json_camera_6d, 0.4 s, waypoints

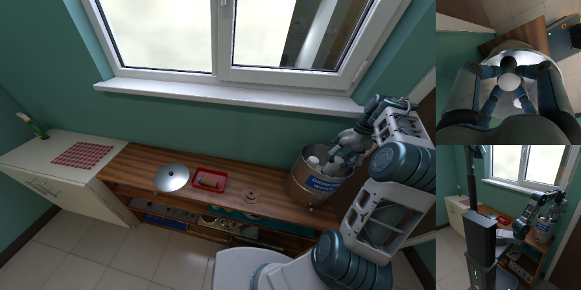R 545 64 656, 0 74 68, -99 11 -12, 42, tips 0 -30 156, 31 0 157, 0 31 157, -30 0 157. Base. Camera 768, 0 -74 -67
{"arm": {"position": [0.545, 0.064, 0.656], "rotation": [0.159, 0.668, -0.727, -0.987, 0.107, -0.117], "gripper": 0.042, "thumb": [0.000, -0.030, 0.156], "index": [0.031, 0.000, 0.157], "middle": [0.000, 0.031, 0.157], "ring": [-0.030, 0.000, 0.157]}, "base": [0.000, 0.000, 0.000]}

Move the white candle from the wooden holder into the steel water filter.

{"arm": {"position": [0.545, 0.076, 0.667], "rotation": [0.159, 0.670, -0.725, -0.987, 0.109, -0.115], "gripper": 0.027, "thumb": [0.000, -0.010, 0.147], "index": [-0.003, 0.001, 0.138], "middle": [0.002, -0.003, 0.138], "ring": [0.002, 0.001, 0.139]}, "base": [0.000, 0.000, 0.000]}
